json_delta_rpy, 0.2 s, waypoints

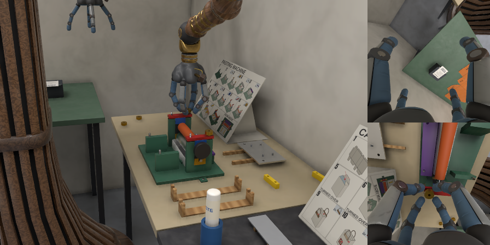R 488 -73 159, 1 0 -100, -77 63 -1, 36, tips 0 -28 179, 27 0 179, 0 28 179, -28 0 179. L 204 661 382, 0 0 -100, 0 -100 0, 195, tips 0 110 179, 110 0 179, 0 -110 179, -110 0 179. Base. Camera 51 -1338 605, 30 89 -35, 95 -31 2

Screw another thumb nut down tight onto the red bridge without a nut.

{"right": {"position": {"x": -0.7, "y": -0.1, "z": 0.4}, "rotation": {"roll": -0.2, "pitch": 0.6, "yaw": 25.5}, "thumb": {"thumb_x": 0.0, "thumb_y": 0.6, "thumb_z": 0.0}, "index": {"index_x": 0.1, "index_y": 0.0, "index_z": 0.0}, "middle": {"middle_x": 0.0, "middle_y": 0.1, "middle_z": 0.0}, "ring": {"ring_x": -0.7, "ring_y": -0.1, "ring_z": -0.5}}, "left": {"position": {"x": 0.0, "y": 0.0, "z": 0.1}}, "base": {"forward": 0.0, "left": 0.1, "turn_left": 0.0}}
